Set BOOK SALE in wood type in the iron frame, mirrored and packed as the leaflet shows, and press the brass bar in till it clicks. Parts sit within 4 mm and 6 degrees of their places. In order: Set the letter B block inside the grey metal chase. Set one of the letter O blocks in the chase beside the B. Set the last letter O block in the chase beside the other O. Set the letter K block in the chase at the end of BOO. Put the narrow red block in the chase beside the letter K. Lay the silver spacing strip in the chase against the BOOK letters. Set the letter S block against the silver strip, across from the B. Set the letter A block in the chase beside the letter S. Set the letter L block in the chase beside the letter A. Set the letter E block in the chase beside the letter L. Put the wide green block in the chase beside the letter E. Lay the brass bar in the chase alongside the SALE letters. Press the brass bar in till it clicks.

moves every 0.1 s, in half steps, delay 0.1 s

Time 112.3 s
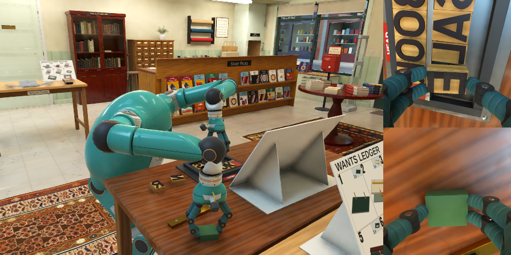C518 R512623420500600500402500480045t500469645i512531646m488531646e440565443 L527613534510598486440517578045t500531645i512469646m488469646e545556613

R500448506 L508504504502506498500
R503426528 L506512504498506498500
R506420558e498476506 L502518504496502498500
R509446594e494476506 L500522502
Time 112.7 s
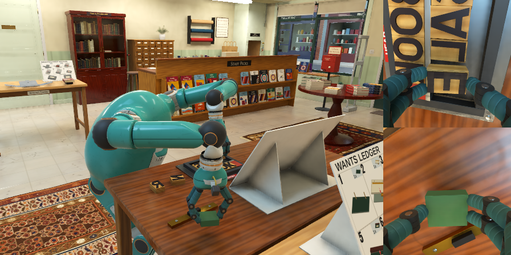C518 R512611424500600499402500480045t500469645i512531646m488531646e440563443 L528615535511598485443518580045t500531645i512469646m488469646e546557614

R510480620 L498524500
R512498632 L498520498500500498500
R511500634 L500514496
R511498636504500500500 L498508496
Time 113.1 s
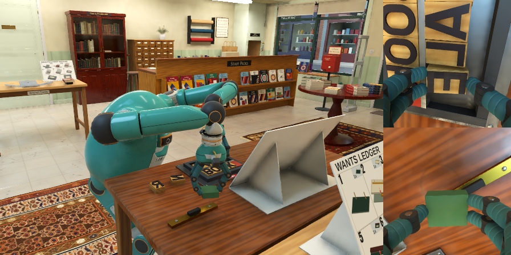C518 R513606450500600498402500480045t500469645i512531646m488531646e439560444 L528619535512598485443519580045t500531645i512469646m488469646e546559613

R513498639 L496504494
R513498637
R512500628502500502500e562488514
R509500600e550486514
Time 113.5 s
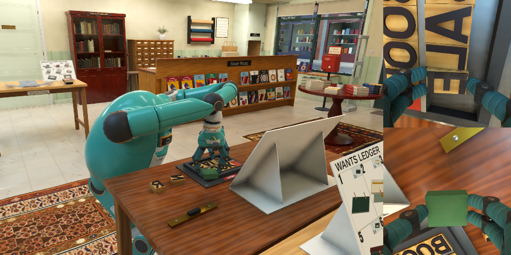C518 R515606479500600499402500481045t500469645i512531646m488531646e447559445 L528620534512598485443519580045t500531645i512469646m488469646e546560612

R504500568
R501500532
hold
R500500500
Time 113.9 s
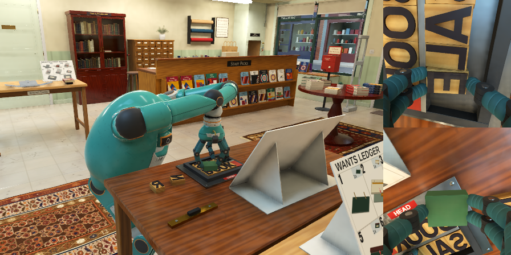C518 R515606491500600499402500481045t500469645i512531646m488531646e455557448 L528620534512598485443519580045t500531645i512469646m488469646e546560612

R500500500
Lt500488498i500511498m500511498
L500500498t500496499i500504499m500504499
L502500498t500501500i500499500m500499500
L502498496t500502500i500498500m500498500
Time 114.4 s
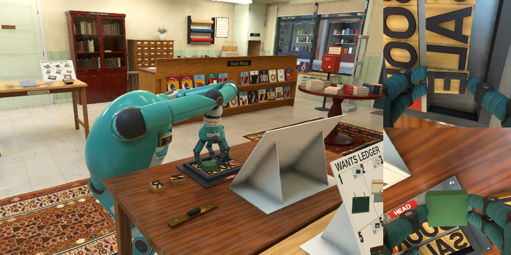C518 R515606491500600500402500481045t500469645i512531646m488531646e455557448 L528620534512598485443519580047t500532645i512469646m488468646e546560612

L502496496t500502500i500496500m500496500
L502494496t500503500i500495500m500495500
L502490498t500511500i500490500m500490500
L500484500m500492500
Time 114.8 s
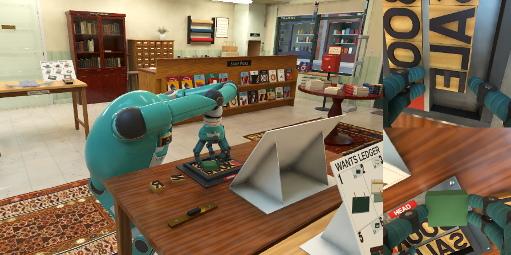C518 R515606491500600500402500481045t500469645i512531646m488531646e455557448 L528619533512598485443519580053t500535645i512465646m488465646e546559612

L500476502t500507500
L500464504t500502500
R502500504500502500500 L502454512
R509500524498514498500 L511456544502500502500e503476544
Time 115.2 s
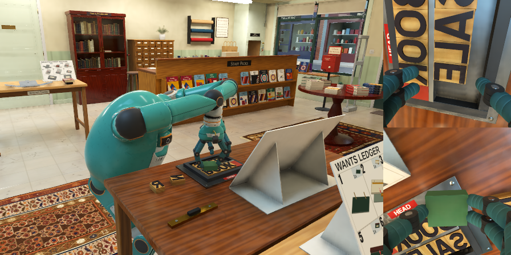C518 R515606491500600500402500481045t500469645i512531646m488531646e455557448 L528612534512598485443519580070t500544646i512457646m488458646e545557612

R520500551496530496500 L519466581506500506500e509482576
R535502587492552494500 L524480605508500506500e511490596
R546504614492568492500 L526492611508500506500
R550502626492576488500 L528498613510500506500
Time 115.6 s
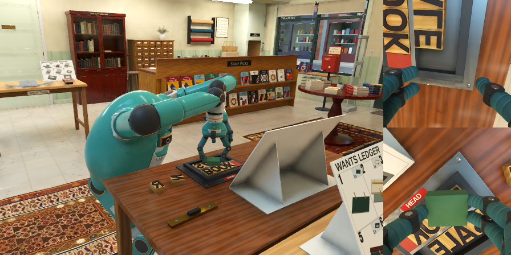C518 R521606505503600495401504509045t500469645i512531646m488531646e465555452 L532606552509599488443515581070t500544646i512457646m488458646e546553627

R548504624494578486500 L526500611510500506500
R548506626496578486500e597470597 L526498611508500506500e486504606
R546512618497574484500 L526498613508500506500e476504605
R531526581496558486500 L526498613510500504500e471506601
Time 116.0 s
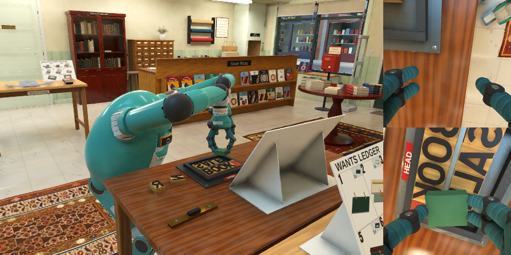C518 R531607532510599488422515561045t500469645i512531646m488531646e487550470 L537606576504600494442507581070t500544646i512457646m488458646e545555650

R515538541500540490500 L526500607510500504500e467510593
R504526510502520494500 L519498581506500504500e468504573
R500510500 L512500552504500504500
L507500526504500502500
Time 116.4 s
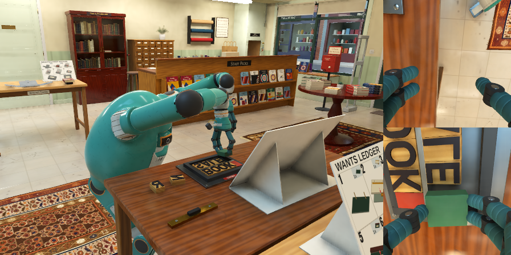C518 R534613540513598485441520578045t500469645i512531646m488531646e496549481 L541605597501600498442502582070t500544646i512457646m488457646e538556670

hold
L500500500
hold
hold
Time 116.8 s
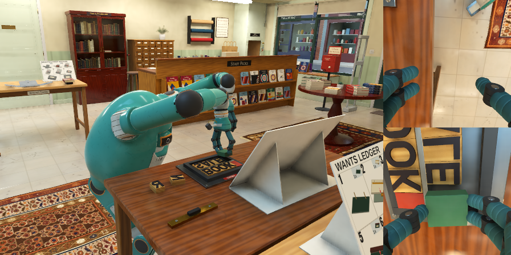C518 R534613540513598485440520578045t500469645i512531646m488531646e496549481 L541606599500600500442500582070t500544646i512457646m488457646e536556673

R502500496
R504500492
R502504492
R500508496
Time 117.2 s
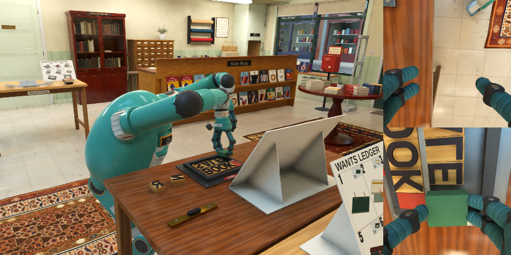C518 R534613539513598485440519578045t500469645i512531646m488531646e495549480 L541606599500600500442500582070t500544646i512457646m488457646e536556672

R498510500498498500500
R498510500
R496506498
R496502496
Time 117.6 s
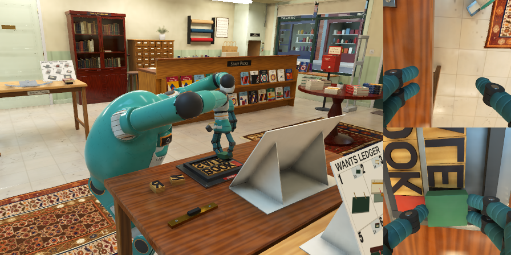C518 R534615539513598485440520577045t500469645i512531646m488531646e496550480 L541606599500600500442500582070t500544646i512457646m488457646e536556672

hold
R498504498
R498508500
R498510500
